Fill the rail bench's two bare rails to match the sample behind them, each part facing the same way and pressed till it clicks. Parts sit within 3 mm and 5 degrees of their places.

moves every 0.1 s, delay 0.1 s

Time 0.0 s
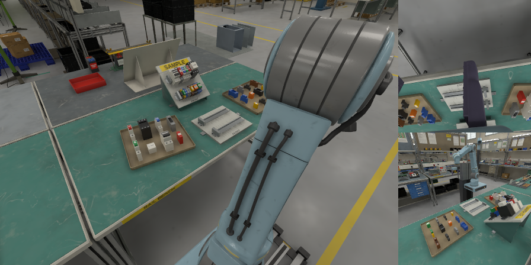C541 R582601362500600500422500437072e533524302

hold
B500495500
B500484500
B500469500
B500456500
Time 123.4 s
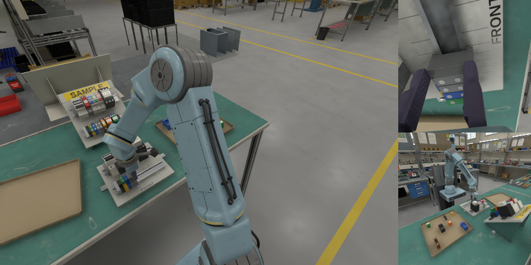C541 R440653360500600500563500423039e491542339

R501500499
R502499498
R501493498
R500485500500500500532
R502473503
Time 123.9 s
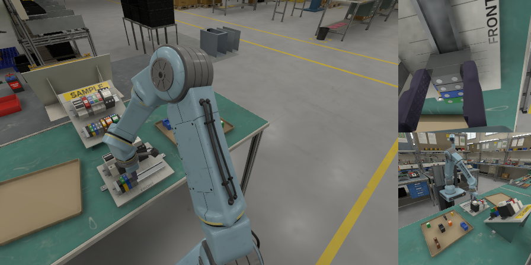C541 R441652359501600500564500423039e492541338

R504464507
R510462518501500499500
R516466529502500498500
R521475538502500497500
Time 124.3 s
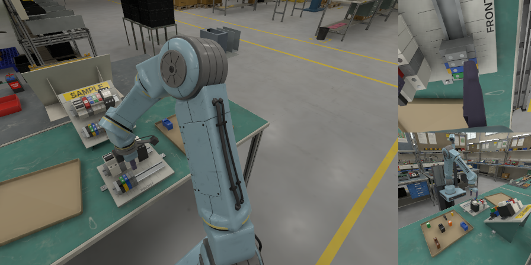C541 R443638363501600501563500423071e498536333

R524485543502500497500e513504510
R526494547503500496500e511508516
R527500549504500496500
R526504547504500496500
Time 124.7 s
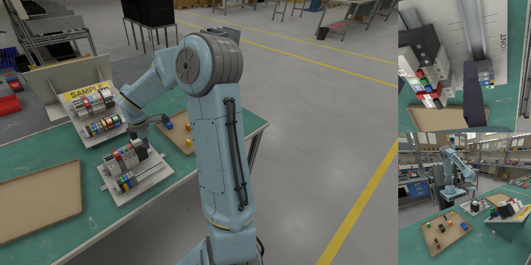C541 R453630381506600505563500423071e504536335

R527506548504500495500
R527507548504500495500
R526507548504500495500
R526507547505500495500
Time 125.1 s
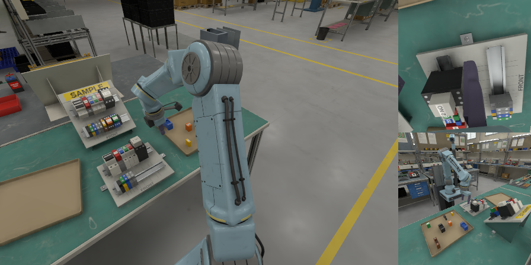C541 R465632402512599510563500423071e506542344

R527507547505500494500
R526506547505500494500
R526506547505500495500
R526506547504500495500
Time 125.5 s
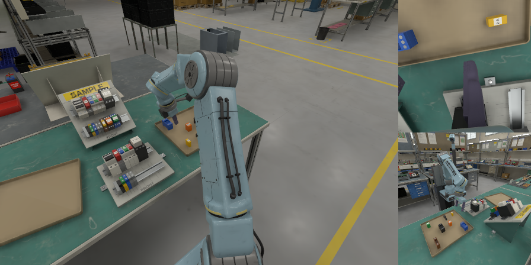C541 R477635422521596516563500422071e506550353

R526506547504500495500
R525507548505499495500
R524506546505499496500
R525507547504500496500
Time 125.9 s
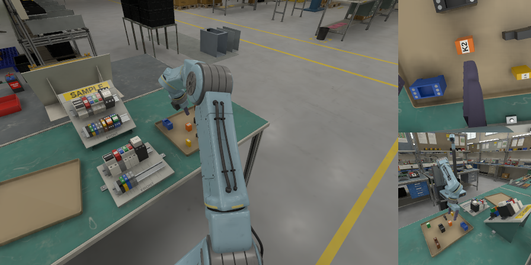C541 R488638443528594522563499422071e506560363

R525508546503500496500
R523510543503500496500
R521511540503500497500
R517515534
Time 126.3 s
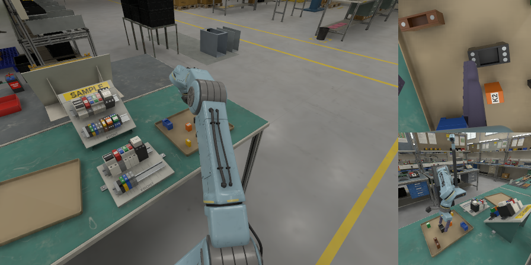C541 R500641462533591526563499422071e506577373

R514518527501499499500
R509518518
R504515508
R501509501501500500500
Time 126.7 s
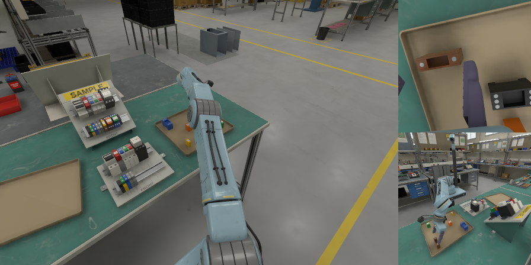C541 R506648474534590527563499423071e504596380

hold
hold
hold
hold
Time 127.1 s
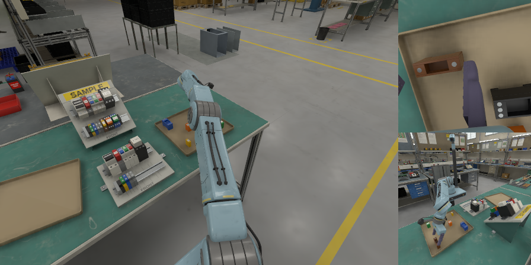C541 R506650474535590528563500423071e504597380

R500505500
R500510500500501501500
R500516500
R500518500500500500500
R499514500
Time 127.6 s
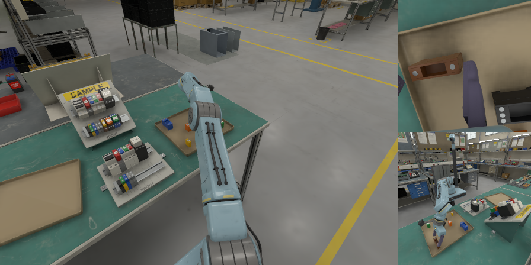C541 R506654474534590528563500422071e505598381

R499506501500500500478
R499501501
hold
R500501501
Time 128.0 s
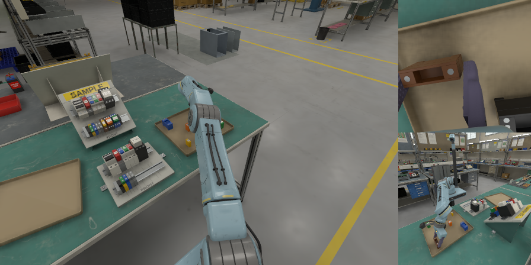C541 R506658475534590527563500422058e504601381

hold
hold
R500494500
R499486499
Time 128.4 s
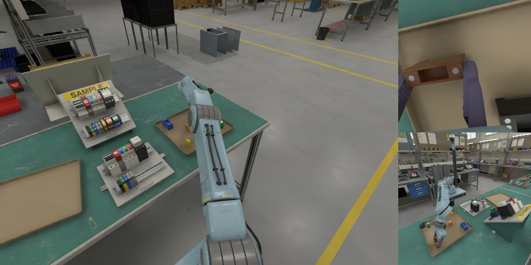C541 R506658475534590528563500422057e504601382

R496475492
R492471483e507457488
R487474473
R484482467
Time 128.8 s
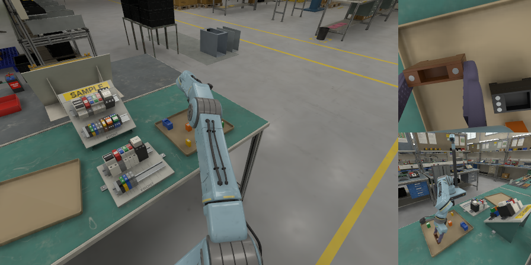C541 R504649471534590528563500422057e505591379

R482488463
R480490457
R478492454
R477495453
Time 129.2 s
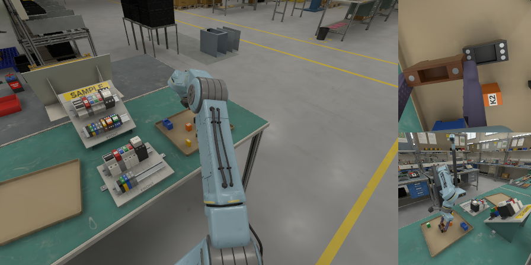C541 R496643455534590528563500422057e506570369

R478497452
R478497452e494472476
R478496453e494476477
R477497452e492478476
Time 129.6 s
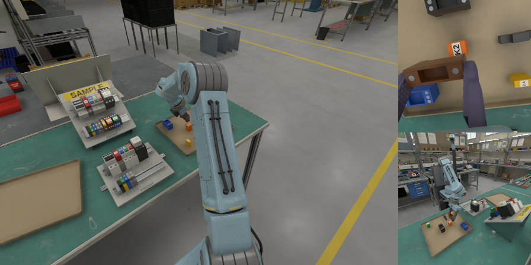C541 R486641434534590528563500422057e503555358

R477497453e490480476
R476497451e489481476
R477497452e490483477
R477497453e490484477
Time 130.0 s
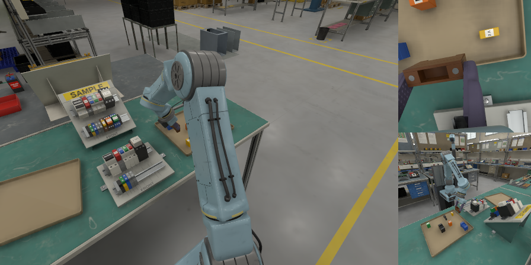C541 R476639413534590528563500422057e499545347

R477496453e489486478
R476497452e489488478
R476499453e489490480
R476502453e488493482
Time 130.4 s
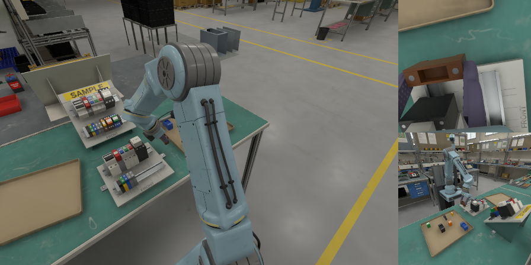C541 R466638393534590528563500422057e495539337

R476506454e486496486
R475510454e483499490
R476515459
R478520466
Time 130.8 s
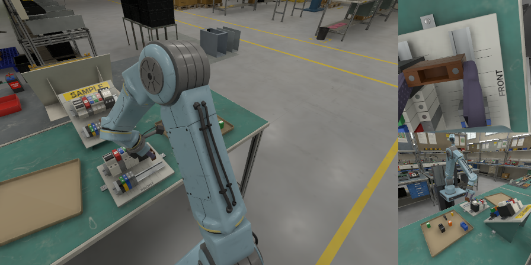C541 R456640373534590528563500422057e488537330

R482521476
R486521483
R490518489500500500500
R494514495
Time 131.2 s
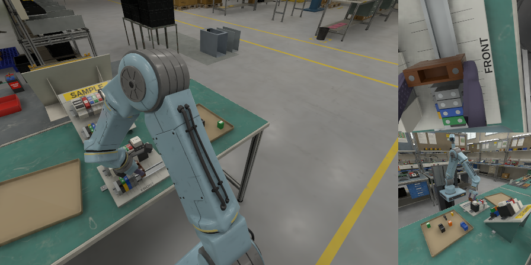C541 R447649361534590528563500422057e480541331

R496508498
hold
R499500499
hold
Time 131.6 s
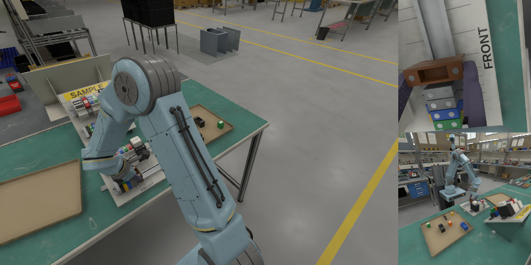C541 R445653359534590528563500422057e476543332

R500500500
R500501500
R498502499
R497504498
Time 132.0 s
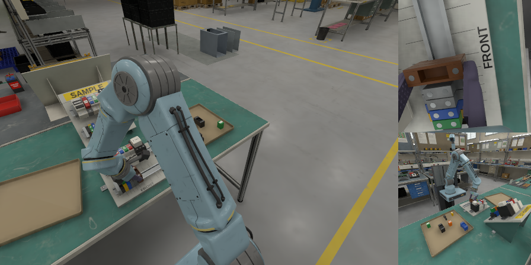C541 R445654359534590528563500422057e476543332

R498507499
R500509500
R501509501
R502510501
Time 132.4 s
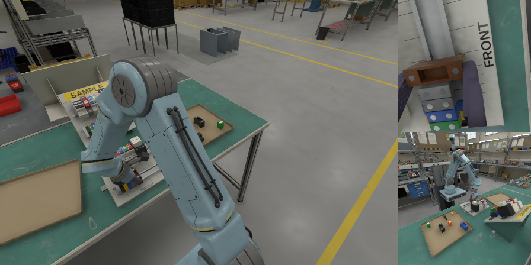C541 R444656359534590528563501422057e474545333

hold
hold
R501505500
R501502499498500499510
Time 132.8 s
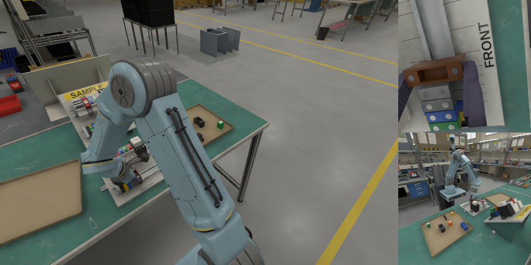C541 R444656359533590529563502422057e474545333

R501501499
hold
hold
R500500500500500500500
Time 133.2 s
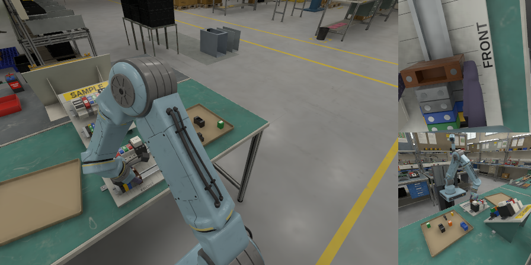C541 R445656359534590528563501422068e475545333

R501500499
R502499498
R501493499
R500486500
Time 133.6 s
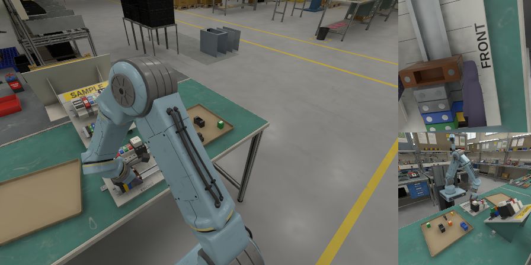C541 R445656358534590528563501422068e475544333

R500474503
R501466508500501501470
R503468517501506503500
R504475527502512506500
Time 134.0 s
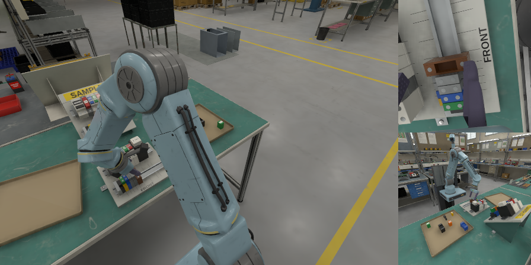C541 R445644361533590528562502421060e480539329

R504483531502515508500
R504488532502516508500
R504494531502516508500e511504513
R504496532501516508500
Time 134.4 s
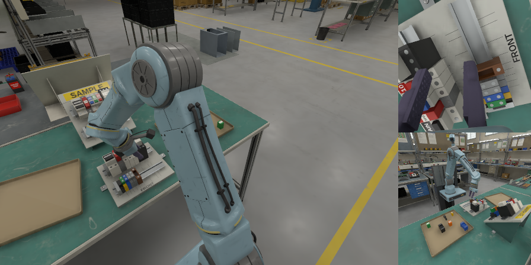C541 R447637374529593524542510410038e486537329

R504498531501516508500
R504499532501517507500
R504501532501517507500
R504501532501516507500
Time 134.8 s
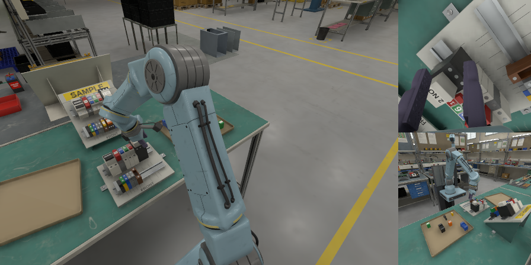C541 R449636388523595519516515403038e490540336

R504502531501516507500
R504502531500517507500
R504502532500517506500
R504502532500517506500
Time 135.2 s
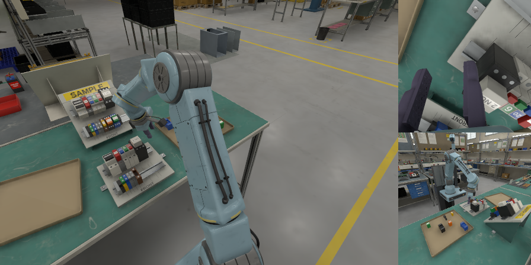C541 R451637401517597514490516402038e492545343

R503502531500517506500
R504502531499517506500
R504503531499516506500
R504503532499517505500
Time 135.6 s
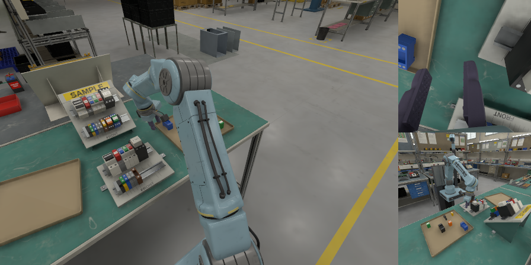C541 R453637415512599509464513408038e492551351

R504504531499517505500
R504505531498517505500
R504506531498517505500
R503508531498517505500
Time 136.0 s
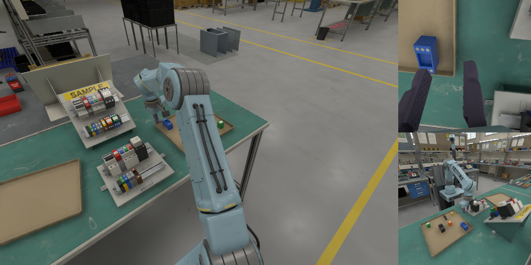C541 R455639429506600504440507420038e492561360

R503511531498517504500
R505514530498515504500
R503519525498510503500
R503523519
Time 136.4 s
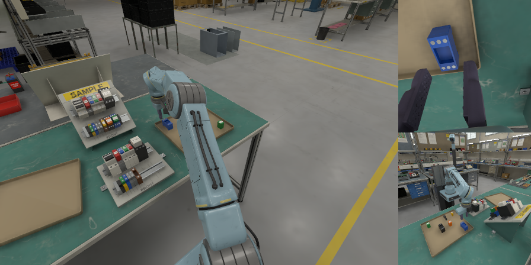C541 R456644442501600500423501436038e491575369

R501521511
R501515504
R500507500
hold
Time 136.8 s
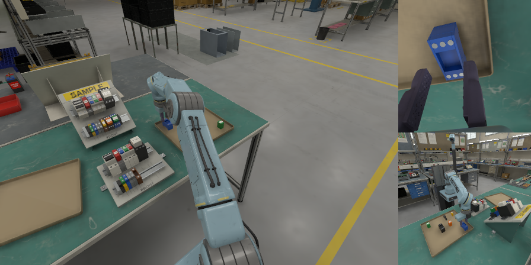C541 R457652446500600500422500437038e490584373

hold
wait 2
R500504500
R500509500
R500515500
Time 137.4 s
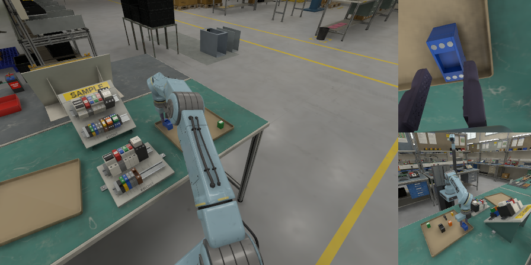C541 R457653446500600500422500437038e490584373

R501516500
R501512501
R501506501500500500482
R501502501
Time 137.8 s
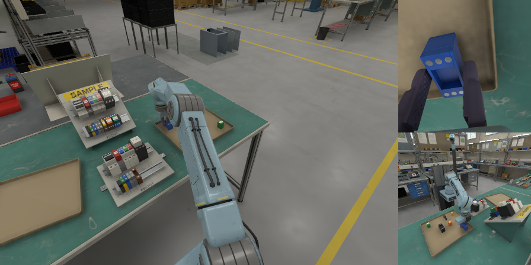C541 R457659446500600500422500437038e490587374

R501501501
hold
hold
hold
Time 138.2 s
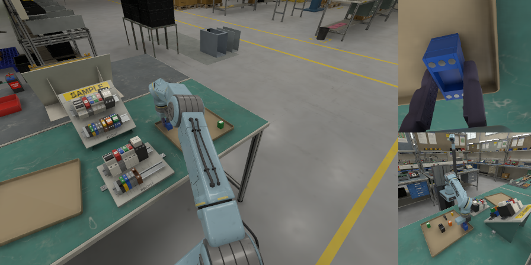C541 R457659446500600500422500437027e490587375

R500500500500500500490
hold
hold
R500494500
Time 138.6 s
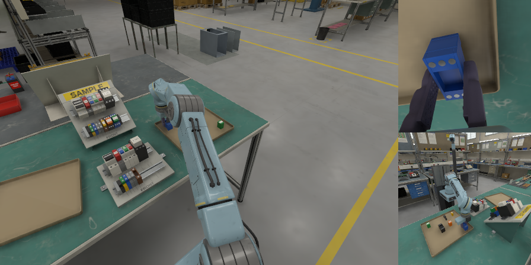C541 R457659446500600500422500437027e490587374

R500487498
R499481487e507476492
R497480473e510462485
R495480462
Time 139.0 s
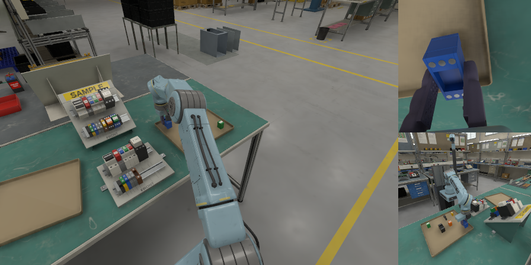C541 R457654442500600500422500437027e491583373

R494481454
R494482452
R495482451
R494483450
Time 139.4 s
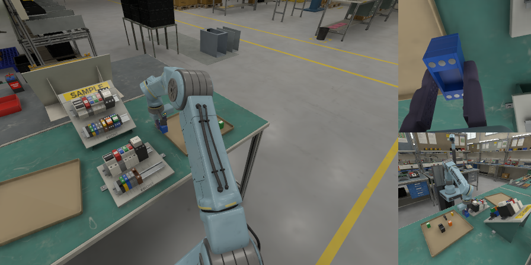C541 R454646423500600500422500437027e494563362

R494484449
R493485450
R494486449
R494489450
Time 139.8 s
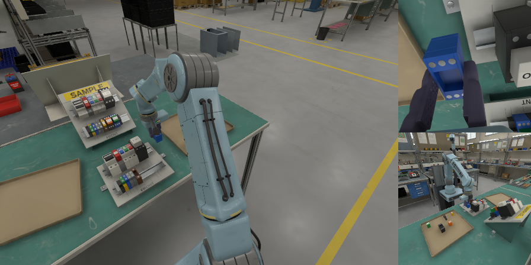C541 R452639401500600500422500437027e496547348

R494494449
R494503452500500499500
R495513456
R496523466
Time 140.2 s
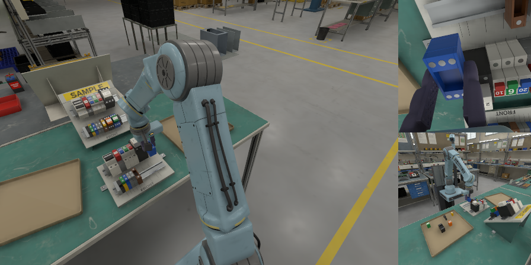C541 R449638379501600501422501437027e495538335

R498530478e493506506
R499530490
R499524496
R500517498
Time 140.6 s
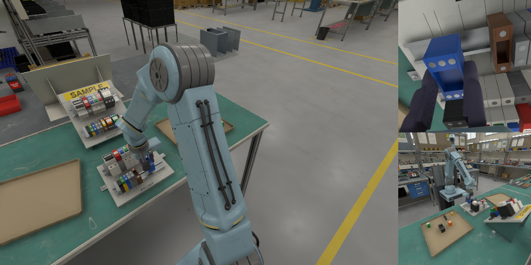C541 R448650371501600500422501437027e492539336

R500512500
R500506501
hold
hold
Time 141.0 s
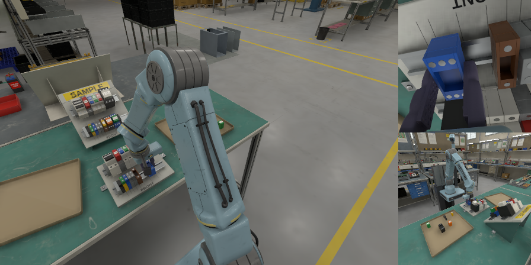C541 R448655371501600500422501437027e490542338

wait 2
R500501500
R499503500500499501500
R499506499
R500509499
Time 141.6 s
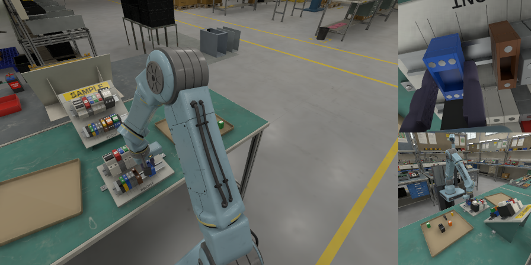C541 R448655371500600500423500437027e490542339

R500510500
R500510500
hold
R500510500
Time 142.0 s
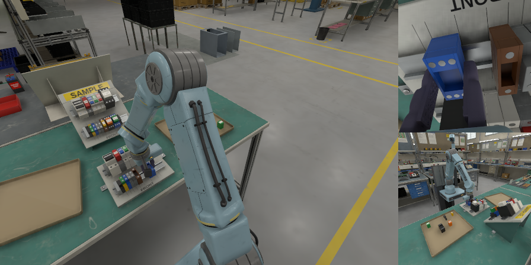C541 R447657371500600501423500436027e488543340

R500510500499500500500
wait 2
R500506500
R500502499499500500510
hold
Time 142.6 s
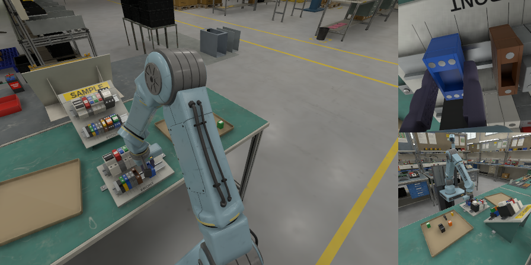C541 R448657371500600501423501436027e489543340

R500501500
hold
hold
R499500499
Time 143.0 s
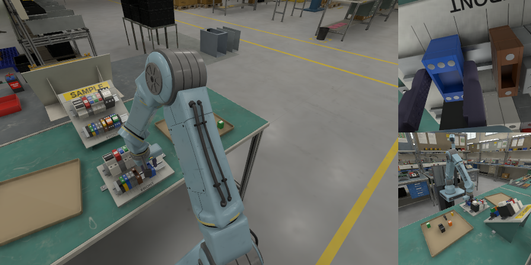C541 R448657370500600500423500436037e489543340

R498499498
R498493498
R500486500
R504480506500498500500
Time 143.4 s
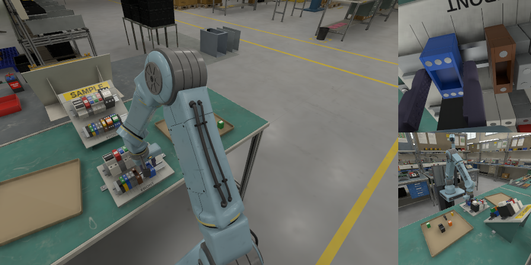C541 R447655370500600500423500436037e489542339

R509478513500495500532
R516482520500490500500
R520488526500485500500
R521493529500483500500
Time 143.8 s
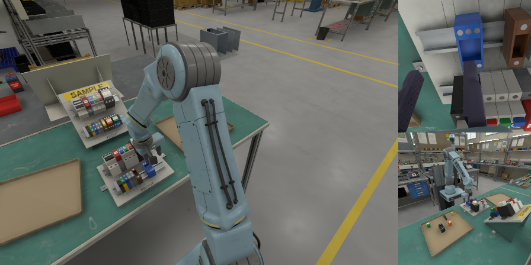C541 R452647376500600500430500428053e495539337

R522495529500482500500
R522497528500482500500
R523498529500482500500
R523499530500482500500
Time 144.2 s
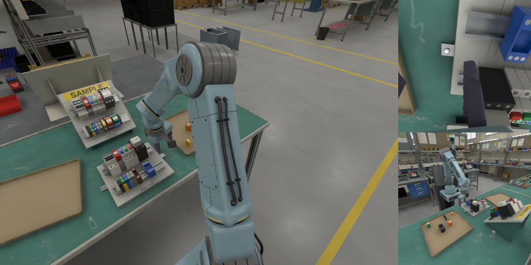C541 R462645389500600500452500412069e503541342

R522498529500482500500
R522499529500482500500
R523500529500483500500
R524500529501482500500
